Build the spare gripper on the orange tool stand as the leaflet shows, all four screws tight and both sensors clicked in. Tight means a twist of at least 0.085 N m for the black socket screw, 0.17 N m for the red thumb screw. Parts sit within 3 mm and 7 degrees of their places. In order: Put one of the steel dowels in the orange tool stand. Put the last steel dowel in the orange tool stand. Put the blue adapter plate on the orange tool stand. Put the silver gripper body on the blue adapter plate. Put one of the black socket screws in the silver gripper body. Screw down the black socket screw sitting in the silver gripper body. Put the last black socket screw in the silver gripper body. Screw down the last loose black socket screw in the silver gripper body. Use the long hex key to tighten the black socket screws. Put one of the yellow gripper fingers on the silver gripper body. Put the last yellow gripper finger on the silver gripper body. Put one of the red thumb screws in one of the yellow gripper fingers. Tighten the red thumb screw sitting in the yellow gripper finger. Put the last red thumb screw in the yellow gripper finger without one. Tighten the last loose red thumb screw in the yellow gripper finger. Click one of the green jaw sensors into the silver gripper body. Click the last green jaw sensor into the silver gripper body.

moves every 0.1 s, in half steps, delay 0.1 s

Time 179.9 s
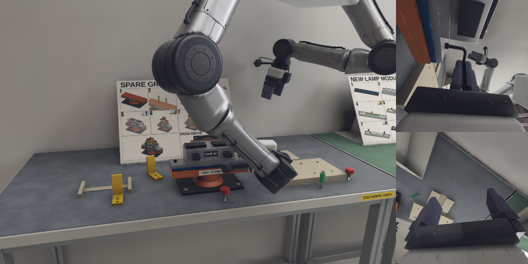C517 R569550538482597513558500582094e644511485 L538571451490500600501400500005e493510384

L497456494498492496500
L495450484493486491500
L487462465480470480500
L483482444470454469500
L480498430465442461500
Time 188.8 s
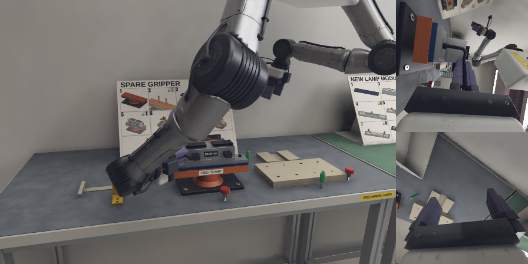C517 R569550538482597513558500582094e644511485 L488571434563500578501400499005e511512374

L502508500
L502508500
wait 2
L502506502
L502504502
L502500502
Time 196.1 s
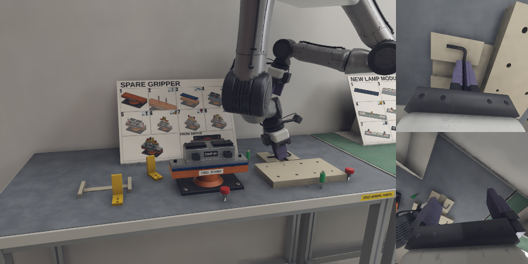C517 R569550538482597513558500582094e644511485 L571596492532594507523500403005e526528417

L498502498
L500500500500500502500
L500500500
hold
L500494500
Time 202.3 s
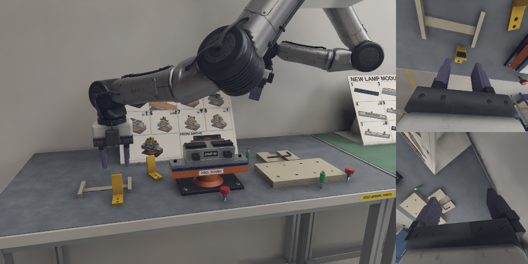C517 R552550533478597505520500598094e642511514 L445578427501600500597499523044e513509389

L502516502
hold
hold
hold
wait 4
L500506496
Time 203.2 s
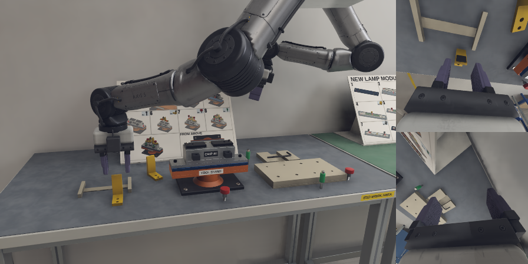C517 R552550532478597505520500598094e642511514 L445581427500600500597500522044e513510391

L499512494
L499524494
L498534496
L500542498
L500542500
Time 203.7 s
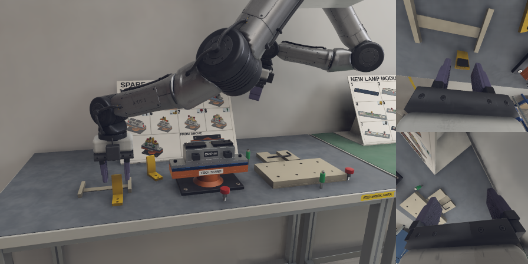C517 R552550532478597505520500598094e642511514 L444587426500600500597500523044e513510393

L500536502
L500526500
L500514500
L500506500
hold
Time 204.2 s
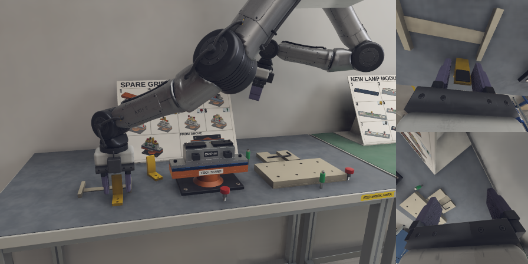C517 R552550532478597505520500598094e642511514 L444594426500600500597500523044e511510399

hold
L500500500500500500460
L500500500500500500460
L500500500500500500460
hold
L500500500500500500464
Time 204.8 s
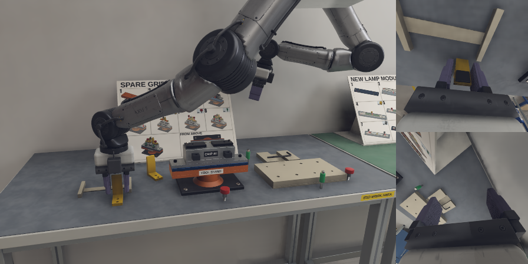C517 R552550532478597505520500598094e642511514 L444594426500600500597500522031e511510399

hold
hold
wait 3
L500496500
L500488500e499498484
L502472500500502500500e505498470
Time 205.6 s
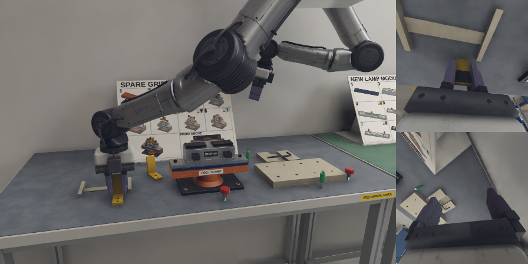C517 R552550533478597505520500598094e642511514 L445594426500600500597500522025e511510399

L506454501500506500500
L522436506500518500500
L539426513500530500500
L559422519500546500500
L574420524500558498500
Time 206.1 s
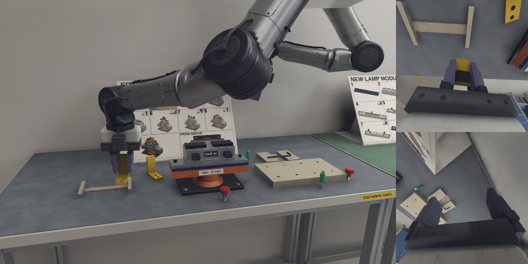C517 R551550532478597505520500598094e642511514 L450578428499600500600501506025e516510387

L582422527500566498500e519484437
L586426529500570498500e511480445
L592438532500574498500e510482455
L595452534500576498500e507486464
L601470535500580498500
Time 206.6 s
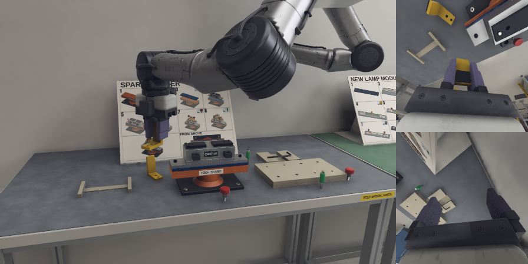C517 R551550532478597505520500598094e642511514 L473559436499600500584501445025e521507371

L601488535500582498500
L595502534500578498500
L582510529500566498500
L556514521500546498500
L535516511500528500500
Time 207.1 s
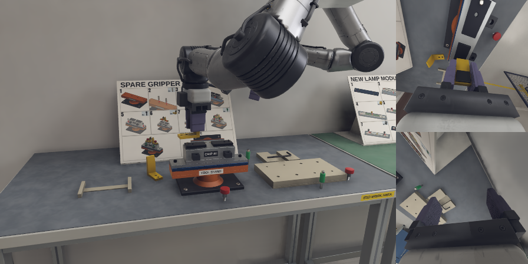C517 R552550533478597505520500598094e642511514 L497557444500600500532500405025e523506367

L516514505500514500500
L504508502
hold
hold
L500500500
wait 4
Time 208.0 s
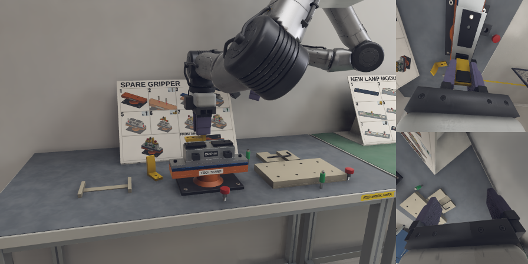C517 R552550532478597505520500598094e642511514 L500560446500600500523500403025e524507368

hold
L500502500
L500502500500498500500
L500504500
L498506500
L498506500
L500506500
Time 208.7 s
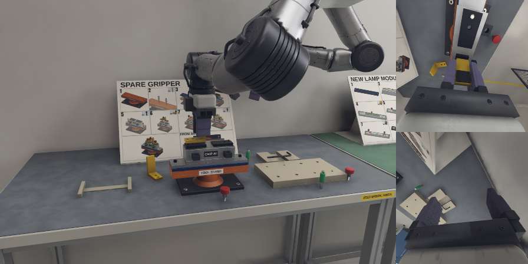C517 R552550532478597505520500598094e642511514 L500561446500600500524500403025e524507368

L500508500
L500510500
L500508500
L500504500
hold
hold
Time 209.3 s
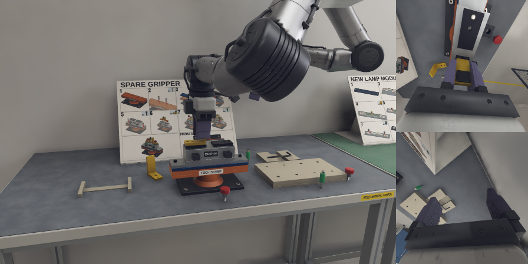C517 R551550532478597505520500598094e642511514 L500563446500600500524500403025e525507368

L500504500500500500515
L500504500500500500509
hold
hold
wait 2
L500496500
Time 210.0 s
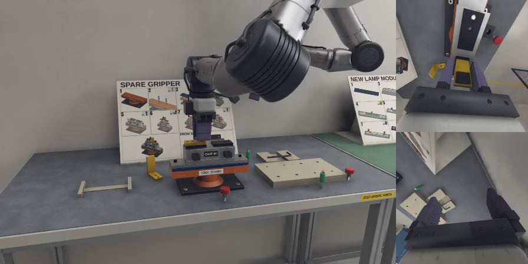C517 R552550532478597505520500598094e642511514 L500563446500600500524500403034e525508368

L500492500
L500480500
L500462500e486488495
L498444500e478484494
L496428502500502500500
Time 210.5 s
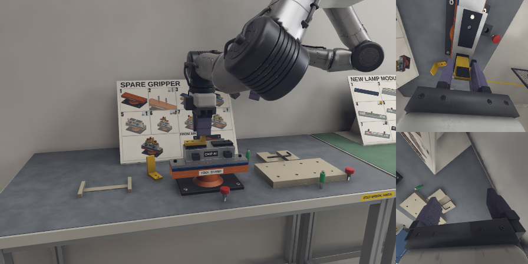C517 R552550533478597505520500598094e642511514 L500559446500600500524500403034e524506368

L483422507500512498500
L465428515498528498500
L442448525498548500510
L423476534500566500500
L413508537500576498500
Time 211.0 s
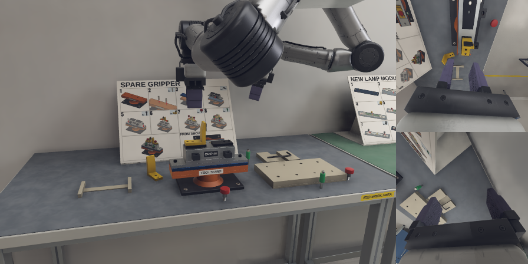C517 R551550532478597505520500598094e642511514 L493541449500600499504499400034e513501370

L415538537500574500500
L423566534502568500500
L431586528502562500500
L438596525500554500500
L444598523500548500500
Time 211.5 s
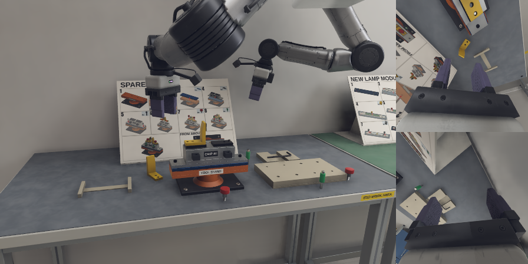C517 R552550532478597505520500598094e642511514 L472553458501600500442500418044e501496382

L454594518500540502500
L469586513502528502500
L483572507502516502500e501510540
L494556501e504510528
L498534500
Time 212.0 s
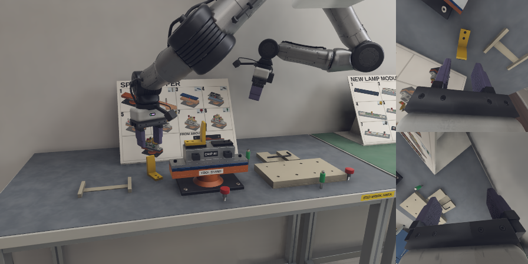C517 R552550533478597505520500598094e642511514 L461576462500600500420500440044e499499397

L502518500500500500500
L502508500
hold
hold
hold
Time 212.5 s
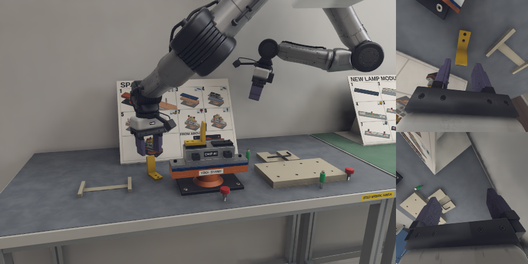C517 R552550532478597505520500598094e642511514 L461581462500600500419500441044e500501400

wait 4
L500506500
L502514502
L502526504
L502536502
L500542502
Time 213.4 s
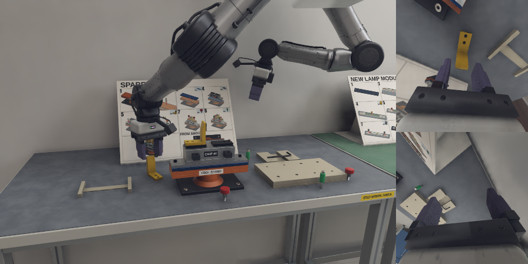C517 R552550532478597505520500598094e642511514 L461585463500600500419500441044e501502401

L500542500
L500534500
L500524498
L500514500
hold
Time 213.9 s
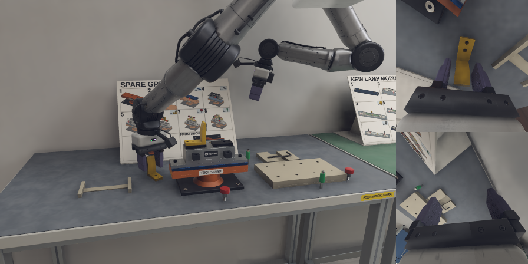C517 R552550532478597505520500598094e642511514 L461594462500600500419500441044e504504408

hold
L500500500500500500460
L500500500500500500460
L500500500500500500460
hold
L500500500500500500460
L500500500500500500466
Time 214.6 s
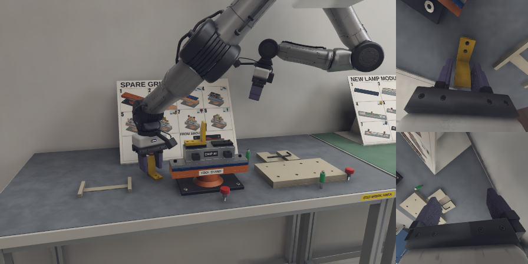C517 R552550532478597505520500598094e642511514 L461594463500600500419500441034e504505408

hold
hold
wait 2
L500496500
L500488500
L498470500
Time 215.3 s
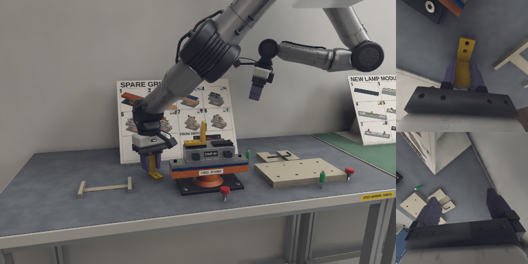C517 R552550533478597505520500598094e642511514 L461594463500600500419500441025e504505408

L500454498500498500500
L508434497500494500500
L519418494500488500500e487480441
L533406491500478500500e492478433
L543402488500468500500
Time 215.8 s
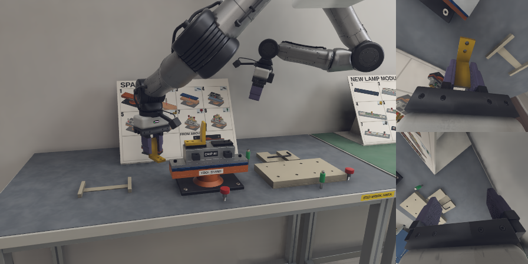C517 R552550533478597505520500598094e642511514 L464577462499600500423499436025e501501397

L555400485500462498500
L560400481500458498500
L562400479500456498500
L566406479498454498500
L574422478498448498500
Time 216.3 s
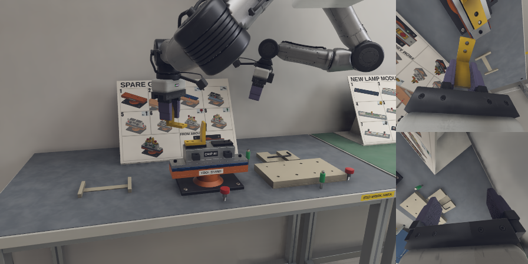C517 R551550532478597505520500598094e642511514 L479550457500600500452500412025e504498381

L584442475500440500500e533510463
L595472472500434500500
L597502470500434498500
L584532475500442498500
L562554481500456500500
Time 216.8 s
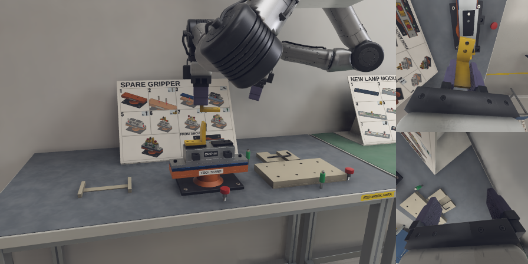C517 R552550533478597505520500598094e642511514 L502541450500600500506500400025e515502371

L537566489500474500500
L516568495500488500500
L506558499
L502542500
L500526500
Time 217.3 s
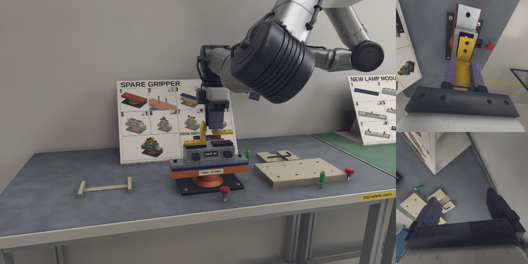C517 R552550533478597505520500598094e642511514 L509558448500600500523500403025e527508368

L498512500
hold
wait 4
L500502500
L500504500500498498500
L500506500
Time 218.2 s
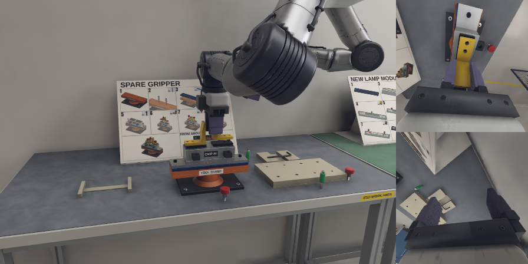C517 R552550532478597505520500598094e642511514 L509560448500600500523500403025e528509368

L500506500
L500508500
L500510500
L500510500
L502506500e496498498
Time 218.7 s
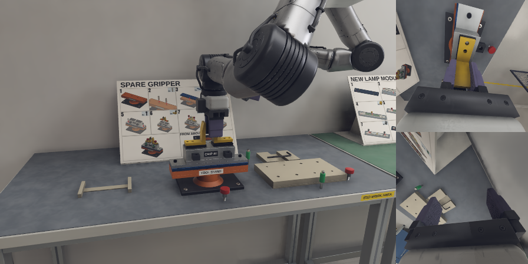C517 R552550532478597505520500598094e642511514 L509562448501600500524500403025e528509369

hold
hold
L500502500
hold
L500502500500500500515
L500502500500500500509
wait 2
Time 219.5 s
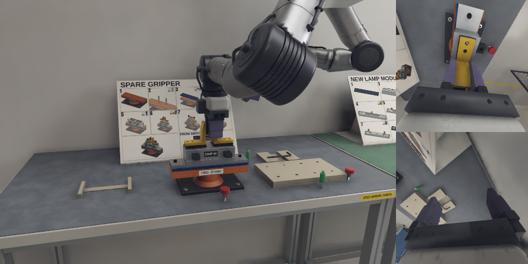C517 R551550532478597505520500598094e642511514 L509563448501600500523500403025e528509368

hold
hold
hold
L500496500
L500488500
L500470500
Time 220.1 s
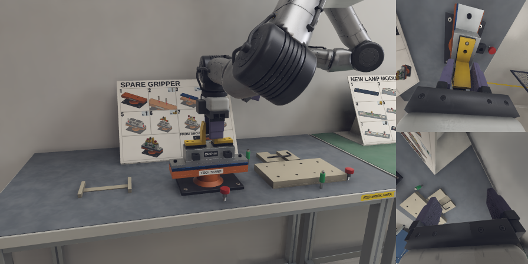C517 R552550532478597505520500598094e642511514 L509563448501600500523500403034e528509369

L498454500
L500436498
L501422492500498500500
L502422476500492500500
L506434454498488500506
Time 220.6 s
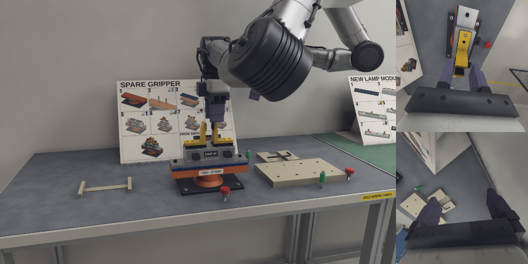C517 R552550533478597505520500598094e642511514 L509549447500600501524500403034e525507367

L510460429498480500500e514460433
L512486411498474500500
L511520413500476500500
L510548427500480500500
L506574450500486500500
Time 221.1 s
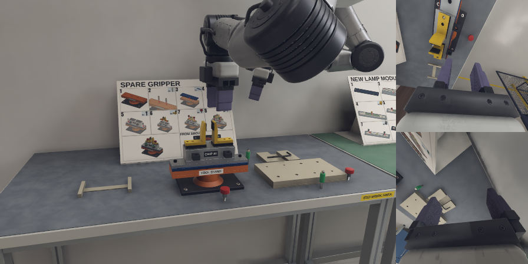C517 R551550532478597505520500598094e642511514 L511541429500600500541500409040e531497350

L504588472500492500500
L503592488500496500500
L502588496
L500586498
L500584500
